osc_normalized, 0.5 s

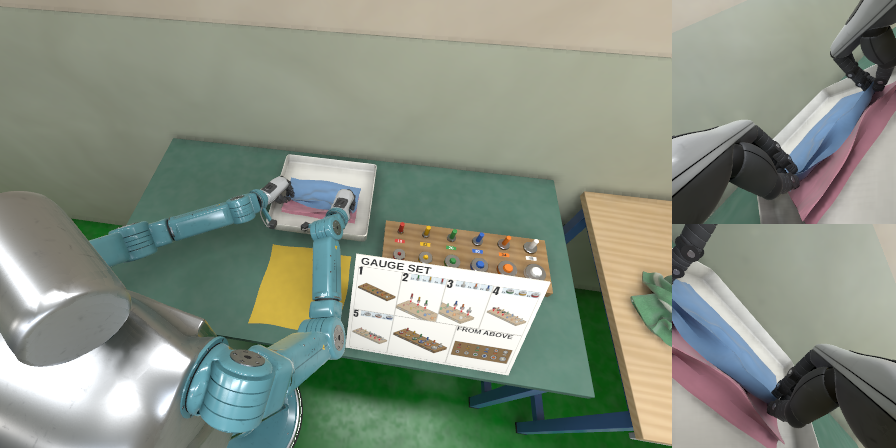R 663 -223 874, 42 -13 -90, 91 4 42, 0, tips 16 32 124, 21 47 124, 5 46 125. L 644 -22 873, 40 -13 -91, -89 15 -42, 0, tips 15 -36 125, 22 -50 125, 5 -49 124. Base. Camera 46 -414 1834, 48 19 -86, 33 -94 -2

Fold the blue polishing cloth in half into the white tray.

[-0.013, -0.006, -0.007, 0.000, 0.000, 0.000, 1.00, -0.004, -0.010, -0.001, 0.002, 0.021, 0.004, -0.001, 0.015, 0.006, -0.011, -0.003, -0.006, 0.000, 0.000, 0.000, 1.00, -0.003, 0.012, 0.002, 0.000, -0.016, 0.006, 0.000, -0.008, 0.001, 0.000, 0.000, 0.000]
